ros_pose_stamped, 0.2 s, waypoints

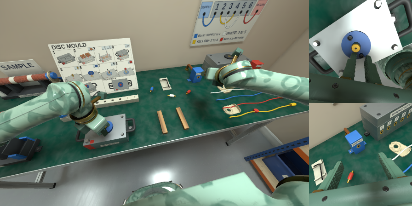R 553 -389 173, 76 -32 -56, -39 -92 -1, 77. L 400 157 85, 0 0 -100, -68 -73 0, 19. Base. Head -12 51. Camera 184 -16 487, 62 -13 -78, -21 -98 0
right_pose: {position: {x: 0.5530, y: -0.3891, z: 0.1727}, orientation: {x: 0.866, y: -0.180, z: 0.459, w: 0.087}}
right_gripper: {position: 0.0773}
left_pose: {position: {x: 0.4003, y: 0.1574, z: 0.0847}, orientation: {x: 0.931, y: -0.365, z: -0.001, w: 0.002}}
left_gripper: {position: 0.0188}
base: {forward: 0.0000, left: 0.0000, turn_left: 0.000}
head: {pan: -0.208, tilt: 0.889}

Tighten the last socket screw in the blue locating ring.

right_pose: {position: {x: 0.5531, y: -0.3891, z: 0.1725}, orientation: {x: 0.866, y: -0.180, z: 0.459, w: 0.087}}
left_pose: {position: {x: 0.3994, y: 0.1549, z: 0.0855}, orientation: {x: 0.988, y: -0.152, z: -0.001, w: 0.002}}
left_gripper: {position: 0.0238}
